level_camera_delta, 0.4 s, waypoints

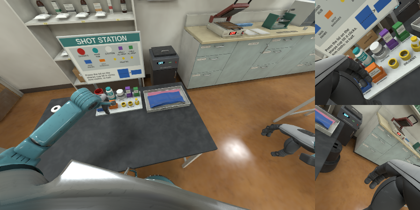R 435 407 139, 0 100 0, 23 0 97, 62, tips 15 8 124, 21 86 125, 4 85 125. L -287 488 365, 0 100 0, 32 0 -95, 41, tips 15 -19 124, 22 -74 126, 4 -75 126. Base. Camera 610, 0 78 63, 100 0 0

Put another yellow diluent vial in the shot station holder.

R500500500500500500501t500500500i500500500m500500500 L375505393499473500501t500501500i499499500m500500500 B500500500
